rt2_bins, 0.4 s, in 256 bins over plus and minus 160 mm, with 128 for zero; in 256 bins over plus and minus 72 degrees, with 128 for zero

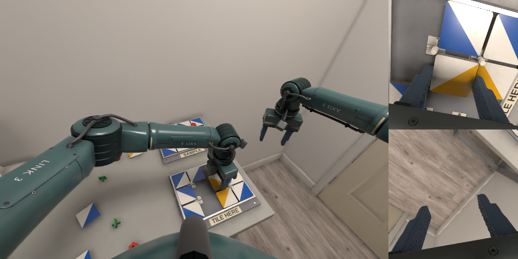R 550 -296 120, 0 0 -100, 29 96 0, 66. L 430 -87 44, 0 0 -100, -93 -38 0, 55. Base. Head 0 42. Camera 113 0 572, 74 0 -67, 0 -100 0

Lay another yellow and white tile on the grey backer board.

0 128 128 128 128 128 128 102 128 128 122 128 128 128 150 128 128 128 128 128
